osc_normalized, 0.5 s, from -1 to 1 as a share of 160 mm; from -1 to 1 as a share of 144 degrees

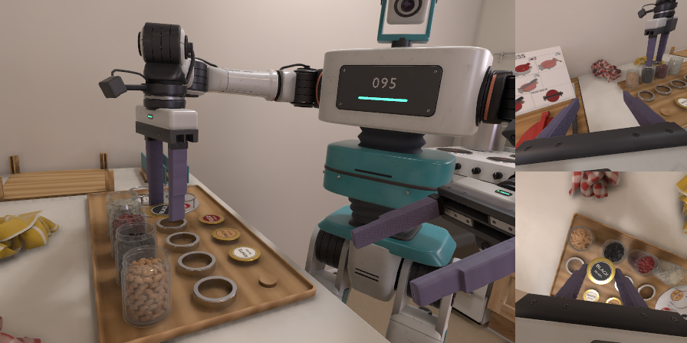R 526 -215 148, 0 0 -100, -19 -98 0, 65. L 500 146 177, 72 -60 -35, -64 -77 0, 104. Base. Camera 854 227 348, -77 -59 -24, -62 79 6

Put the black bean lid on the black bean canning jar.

[0.185, -0.214, -0.089, 0.000, 0.002, -0.028, 0.13, 0.000, 0.000, 0.000, 0.000, 0.000, 0.000, -0.63, 0.000, 0.000, 0.000]
